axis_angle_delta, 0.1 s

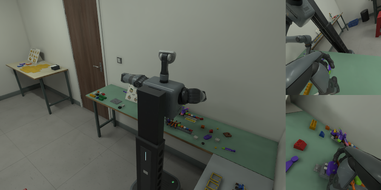R 344 86 820, 0 1 -100, 98 -20 0, 23, tips 16 19 107, 26 73 107, 6 45 64, -14 43 56. L 396 520 922, -2 -2 -100, 59 81 -3, 14, tips 18 -25 108, 26 -67 109, 6 -44 75, -13 -40 67. Base. Camera -986 -601 1889, 70 54 -46, 61 -79 0

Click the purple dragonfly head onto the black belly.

right position: 0.0 -0.1 0.0; rotation: -0.98 0.20 -0.04 0.4; gripper: 2.6; thumb: 0.0 -0.3 0.0; index: 0.0 0.2 0.0; middle: 0.0 0.0 0.0; ring: 0.0 0.0 0.0
left position: 0.1 0.0 0.0; gripper: 1.4; thumb: 0.0 0.0 0.0; index: 0.0 0.0 0.1; middle: 0.0 0.0 0.0; ring: 0.0 0.0 0.0
base: 0.0 0.0 0.0
